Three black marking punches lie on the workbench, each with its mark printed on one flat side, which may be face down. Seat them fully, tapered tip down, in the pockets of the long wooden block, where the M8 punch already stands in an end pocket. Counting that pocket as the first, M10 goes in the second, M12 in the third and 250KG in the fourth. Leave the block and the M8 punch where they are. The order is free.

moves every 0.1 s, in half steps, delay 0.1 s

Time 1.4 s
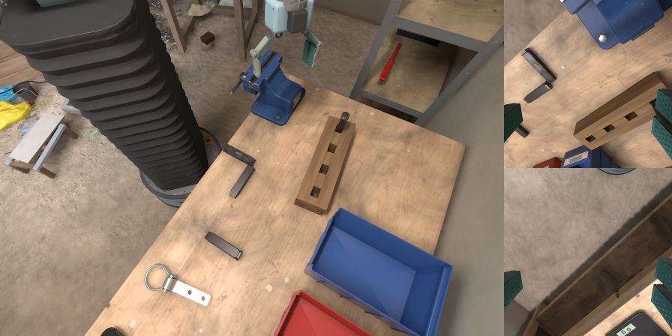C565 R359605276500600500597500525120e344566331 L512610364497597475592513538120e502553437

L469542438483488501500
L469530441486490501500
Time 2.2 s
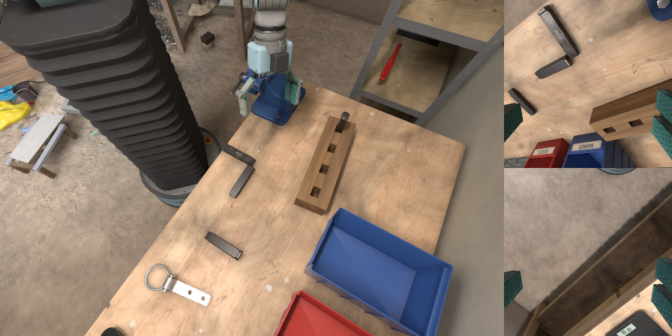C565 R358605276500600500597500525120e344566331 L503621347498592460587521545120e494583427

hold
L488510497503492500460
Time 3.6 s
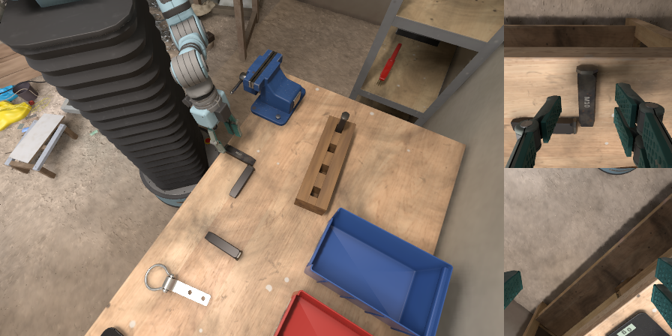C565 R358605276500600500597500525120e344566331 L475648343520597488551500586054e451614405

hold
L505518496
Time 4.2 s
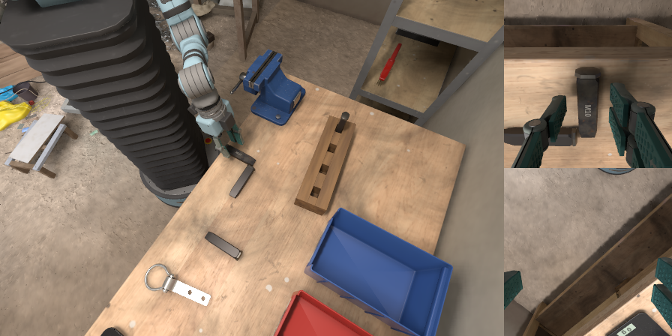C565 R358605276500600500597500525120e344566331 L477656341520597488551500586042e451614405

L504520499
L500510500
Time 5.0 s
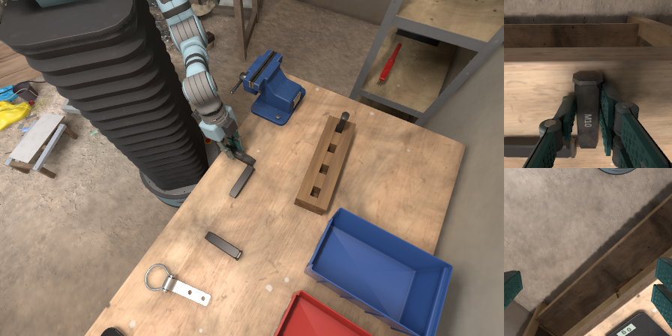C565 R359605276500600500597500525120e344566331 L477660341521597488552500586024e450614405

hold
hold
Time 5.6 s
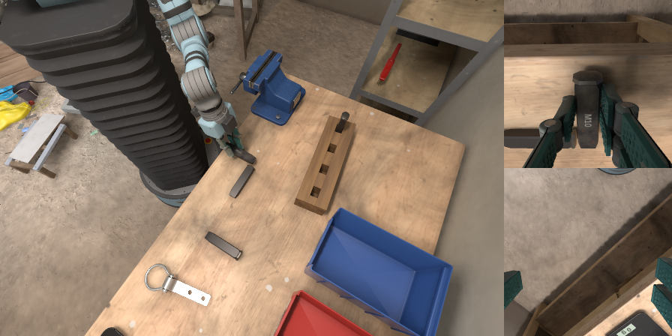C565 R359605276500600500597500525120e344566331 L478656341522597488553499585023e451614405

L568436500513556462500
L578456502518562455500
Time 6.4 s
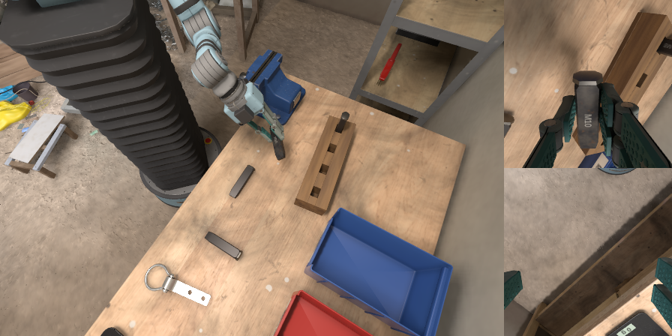C565 R359605276500600500597500525120e344566331 L508640342561577481579439507023e459612409

L561470503546556451500
L558470503549554452500
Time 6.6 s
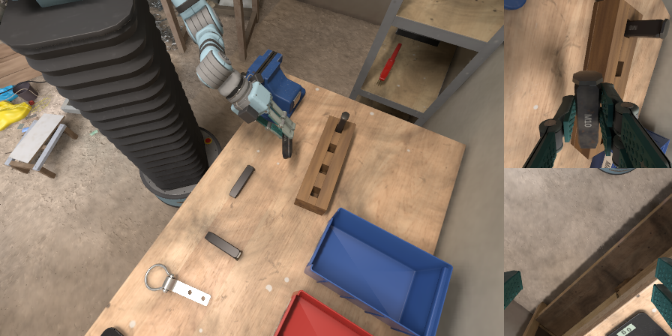C565 R359605276500600500597500525120e344566331 L515638342569569480567428482023e461612411

L555472502553554451500
L551472501556550451500
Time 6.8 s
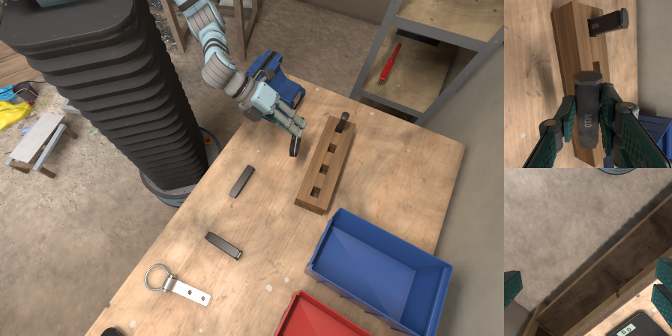C565 R359605276500600500597500525120e344566331 L521635343576561477548424457023e462612413

L547472499557550450500
L544474498557548450500
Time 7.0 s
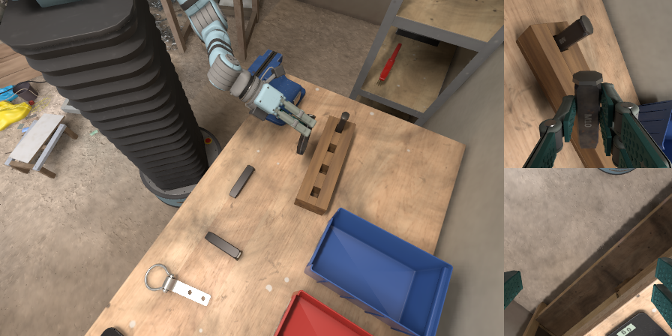C565 R359605276500600500597500525120e344566331 L526633343581552475526429435023e464611414

L542478495559544452500
L541482494561542452500
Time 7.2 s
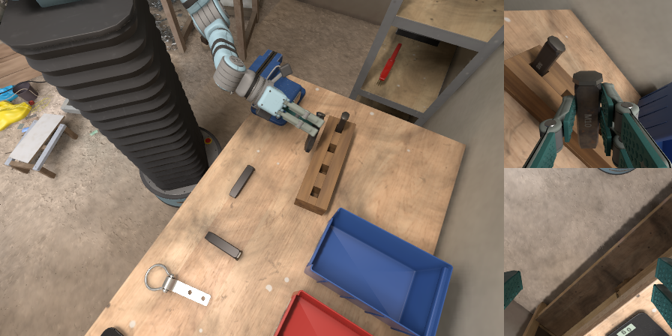C565 R359605276500600500597500525120e344566331 L531631342585544471502442419023e465611417

L541488491563540451500
L540496489560538453500
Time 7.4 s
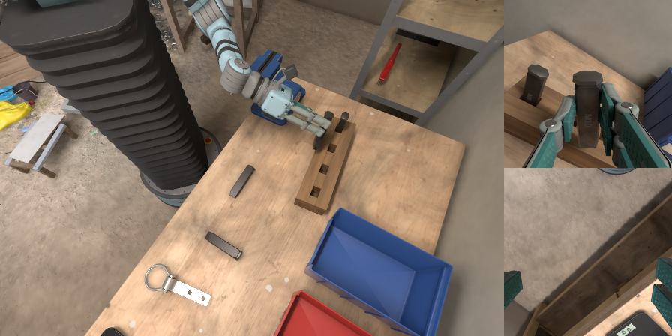C565 R359605276500600500597500525120e344566331 L536629341587536467481463409023e466610417

L540506486550530463500
L536512487534520476500
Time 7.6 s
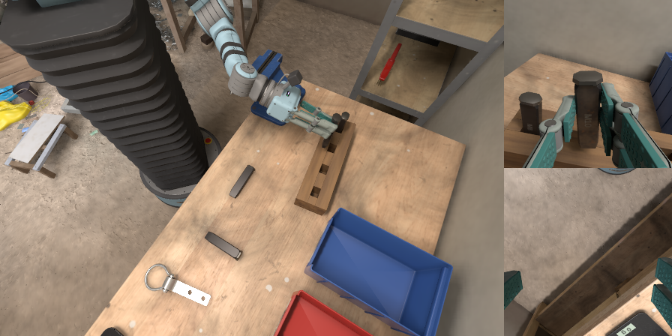C565 R359605276500600500597500525120e344566331 L540630340588529463465487407023e467609418

L518508491516510488500
hold
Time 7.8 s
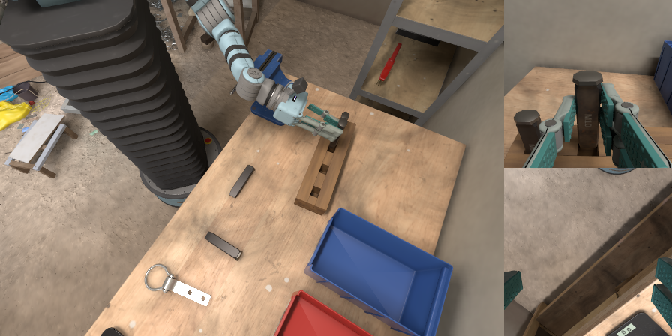C565 R359605276500600500597500525120e344566331 L544631339588526461460498408023e469609416

hold
L498496501
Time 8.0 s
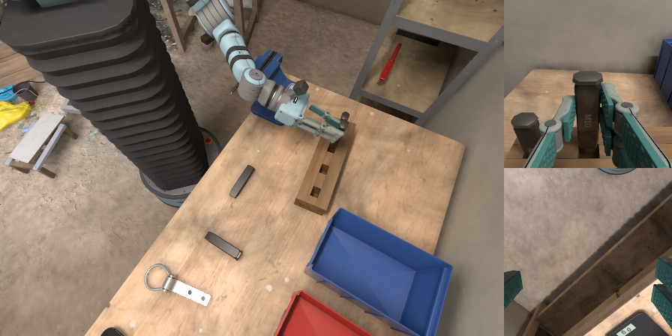C565 R359605276500600500597500525120e344566331 L544632338588526460459500409023e469608416

L498498501
L498506501
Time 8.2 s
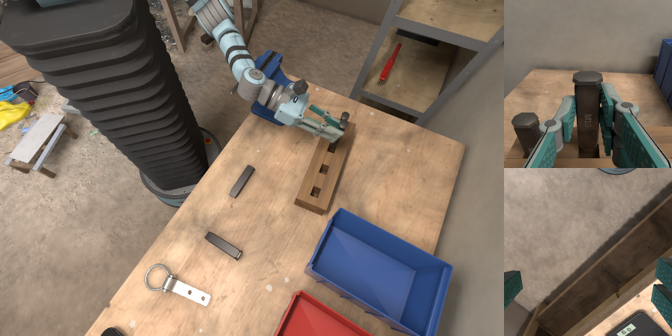C565 R359605276500600500597500525120e344566331 L544631338588526460459500409023e469608416

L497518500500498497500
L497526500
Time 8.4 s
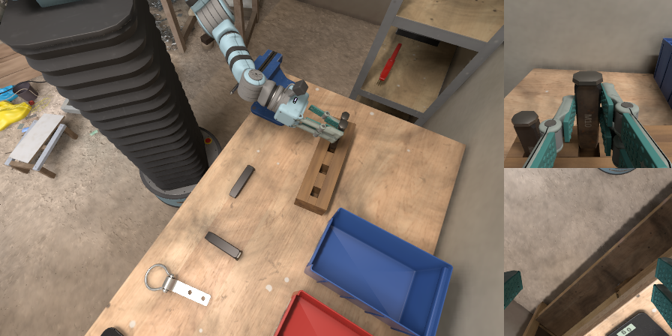C565 R359605276500600500597500525120e344566331 L544633338588526460459500409023e468609416

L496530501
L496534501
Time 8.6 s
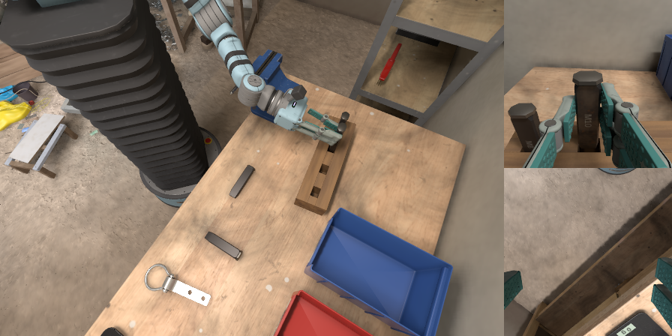C565 R359605276500600500597500525120e344566331 L544636338589525461460500408023e467609414

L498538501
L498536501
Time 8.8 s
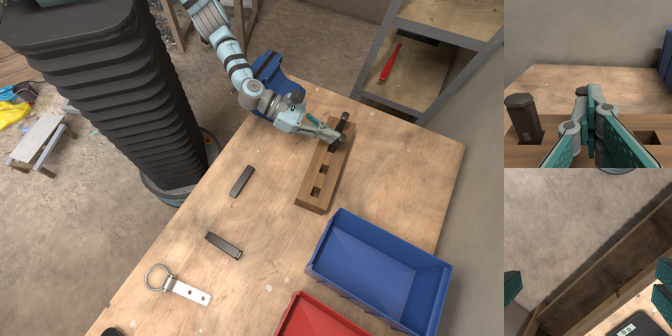C565 R358605276500600500597500525120e344566331 L544639338589524461460500408000e466610413

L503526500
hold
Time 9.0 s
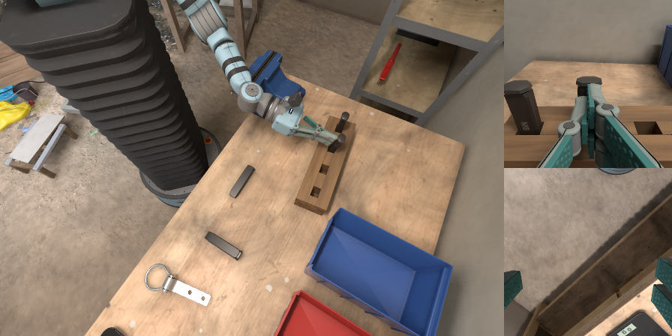C565 R358605276500600500597500525120e344566331 L543642339589524461460500409000e465610411

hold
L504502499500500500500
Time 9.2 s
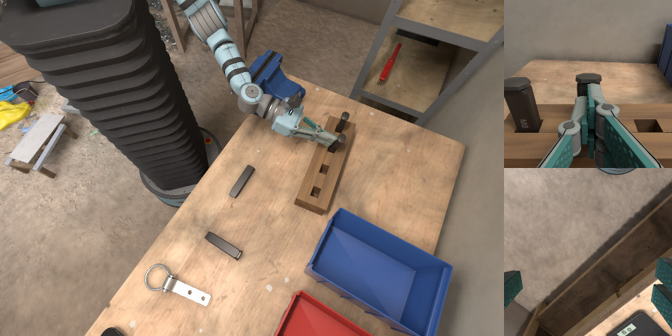C565 R358605276500600500597500525120e344566331 L543643339589524461460500409000e465610411

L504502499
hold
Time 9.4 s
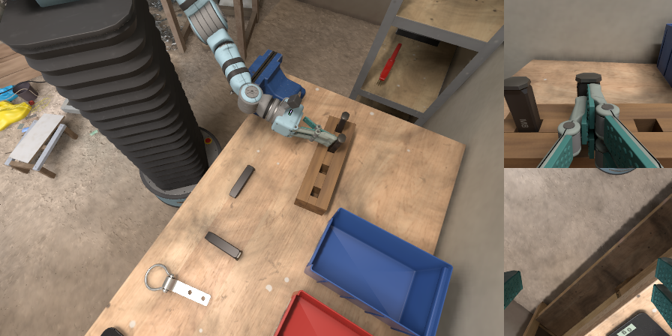C565 R358605276500600500597500525120e344566331 L543643339589523461459500409000e465610411

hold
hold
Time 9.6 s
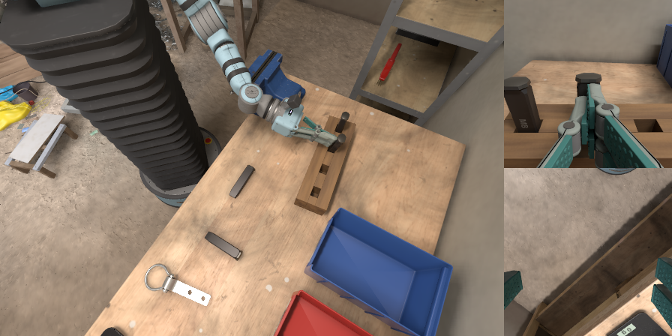C565 R358605276500600500597500525120e344566331 L543643339589523460459500409000e464610411

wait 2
L504502499501500502540
L504502499501500502540
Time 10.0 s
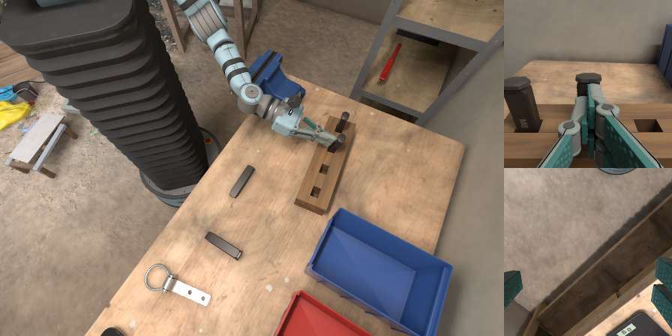C565 R358605276500600500597500525120e344566331 L543643339589523461459500409000e464610411

L504502499501500502540
L505502496500500500540
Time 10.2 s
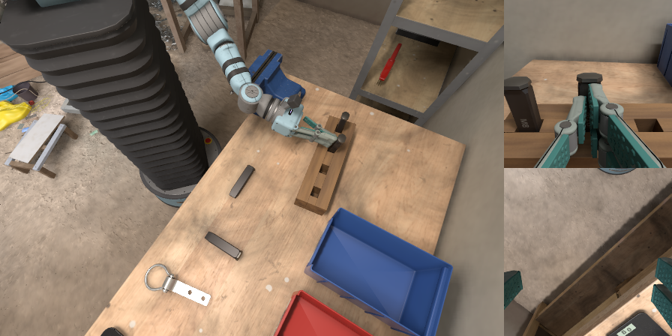C565 R358605276500600500597500525120e344566331 L543643339589524461460500409010e464610412

L505502496500500500524
hold
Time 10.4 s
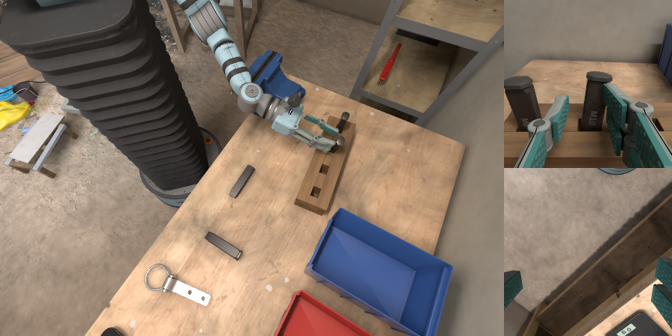C565 R358605276500600500597500525120e344566331 L543643339589524461459500409049e465610411

L503502498502500503500
L511504494506500511500
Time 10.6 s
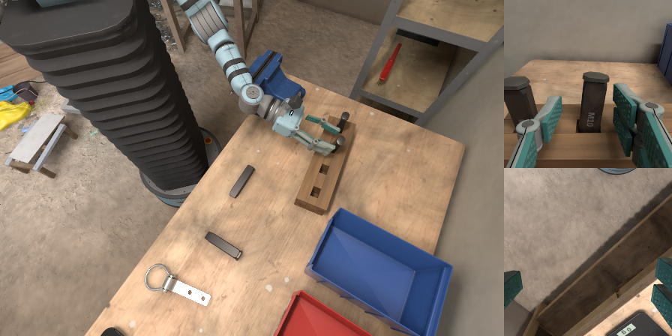C565 R359605276500600500597500525120e344566331 L543643338589524461459500409053e465610411

L518506494508498517500
L519508492509498518500
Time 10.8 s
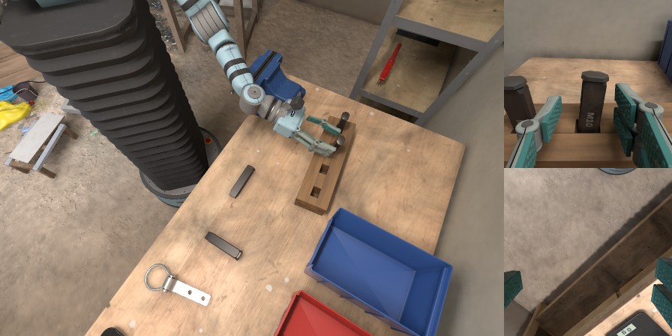C565 R359605276500600500597500525120e344566331 L544644338588527461459500409054e466609410

L517510492507500515500
hold
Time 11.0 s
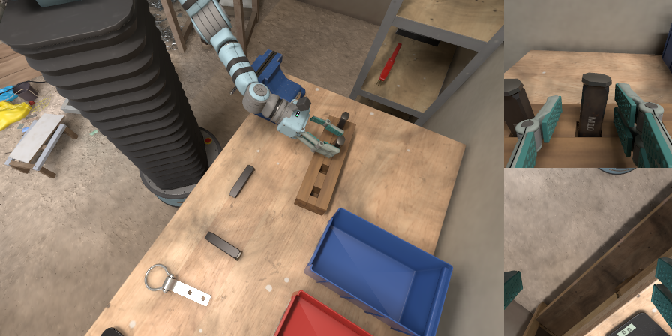C565 R358605276500600500597500525120e344566331 L546644337586534463460501408054e467607408

hold
hold
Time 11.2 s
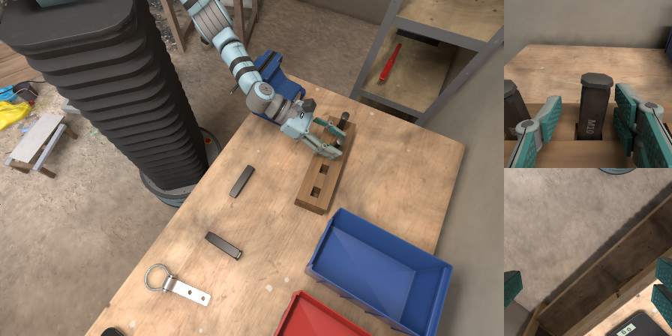C565 R359605276500600500597500525120e344566331 L548645336585537463460501408054e468606407

hold
hold
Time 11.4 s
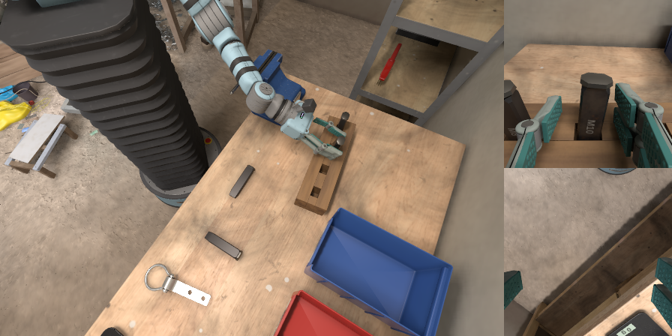C565 R359605276500600500597500525120e344566331 L548645336585537463460501408054e468606407

L500500500501500502463
hold
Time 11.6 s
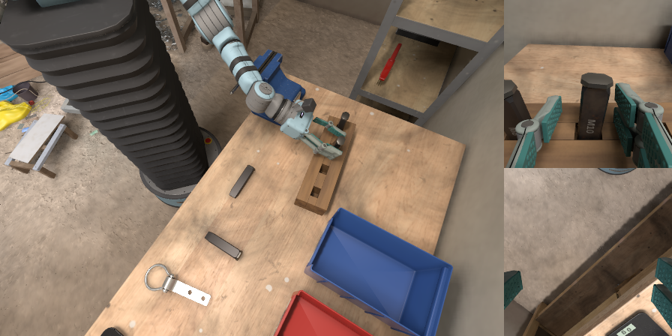C565 R358605276500600500597500525120e344566331 L547645336585537463460501408054e468606407

L500500500500500500500
L500500500
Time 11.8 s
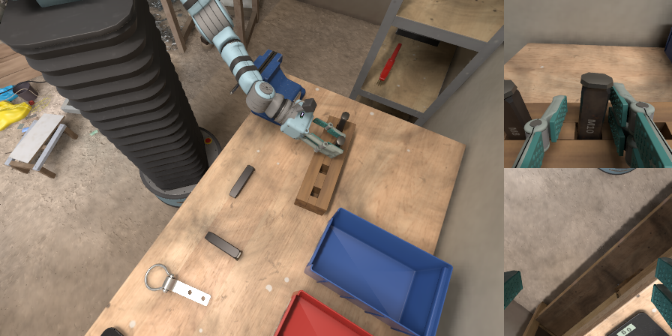C565 R359605276500600500597500525120e344566331 L548645336585538463460501408035e469606407

hold
hold
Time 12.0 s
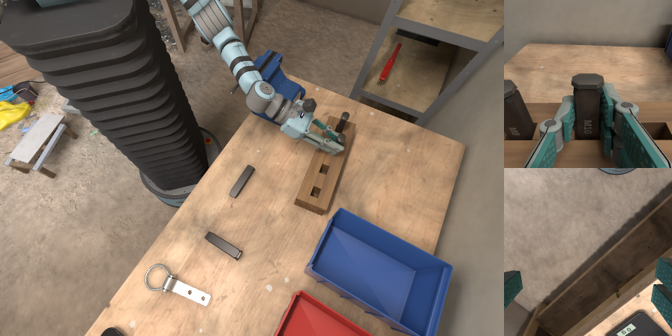C565 R359605276500600500597500525120e344566331 L548645336585537463460501408023e469606407

hold
L498498501497500492504
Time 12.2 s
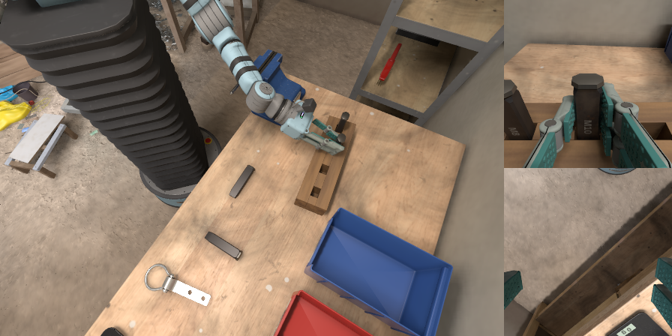C565 R358605276500600500597500525120e344566331 L548645336585537463460501408023e469606407

L495498504493500485500
L494498505491500482500
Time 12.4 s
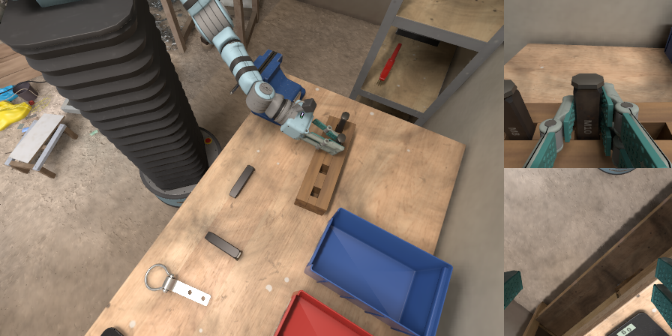C565 R359605276500600500597500525120e344566331 L547645336586536463460501408023e468607407

L492498503492502483500
L493500501494502489500
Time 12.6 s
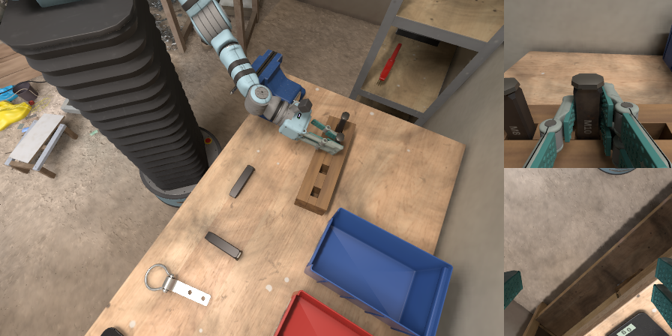C565 R359605276500600500597500525120e344566331 L547645337588529462460500408023e467608407

L496504501496500495531
hold
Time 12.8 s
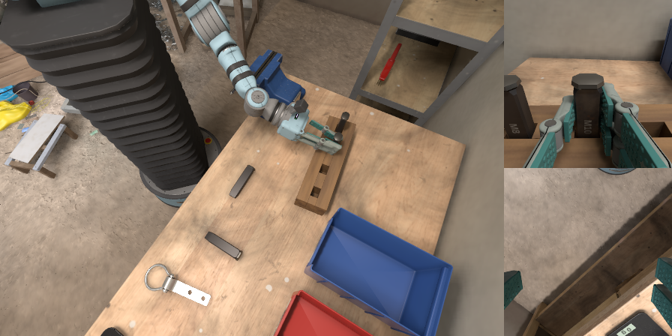C565 R359605276500600500597500525120e344566331 L546645337589524460459500409023e466608407

hold
hold
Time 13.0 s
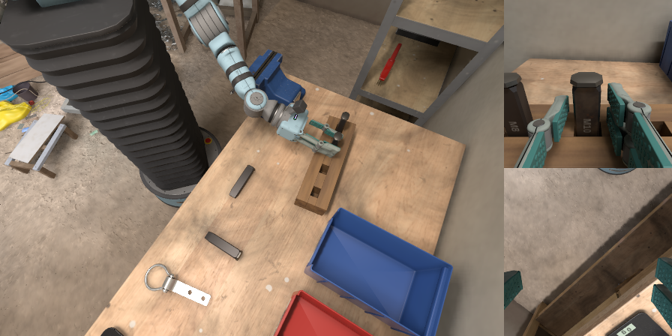C565 R358605276500600500597500525120e344566331 L546646337589523460459500409048e465608406

hold
hold
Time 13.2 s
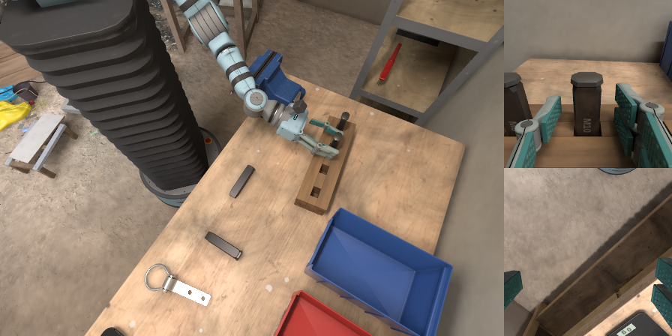C565 R358605276500600500597500525120e344566331 L546646337589523460459500409054e465608406

hold
hold
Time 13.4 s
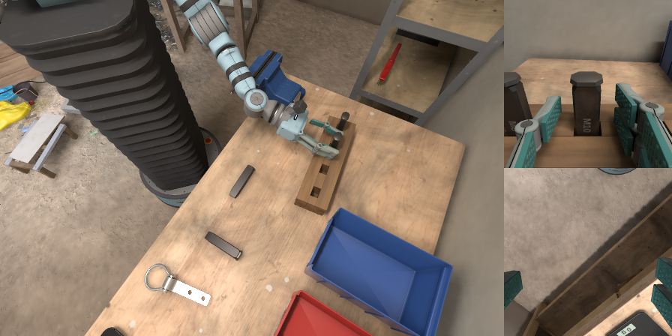C565 R359605276500600500597500525120e344566331 L546646337589523460459500409054e465608406

L484492505500498503500
L465484510499492508500
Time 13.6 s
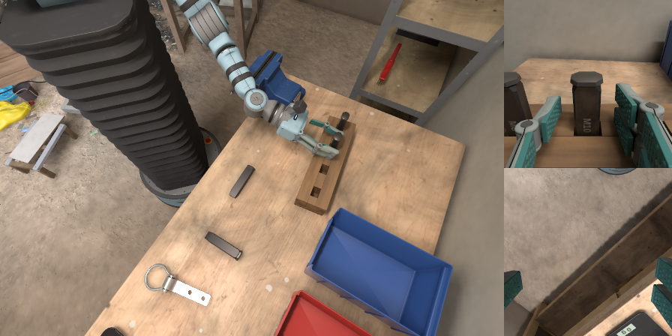C565 R359605276500600500597500525120e344566331 L546646337589523460459500409054e465608406

L439478507491480525500
L417480501486468541500
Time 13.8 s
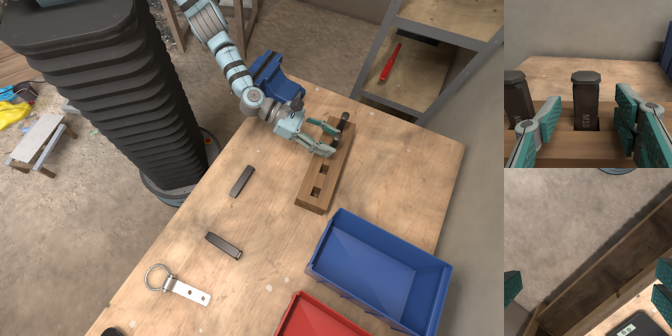C565 R359605276500600500597500525120e344566331 L543644338589526462462498408054e464610410

L411488493482460552500
L418496486483458556500
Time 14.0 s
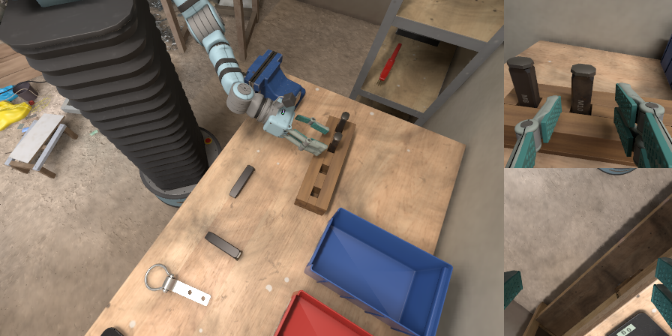C565 R359605276500600500597500525120e344566331 L534642339588537470473489405054e461612411

L424498481483456559500
L428502480483456559500
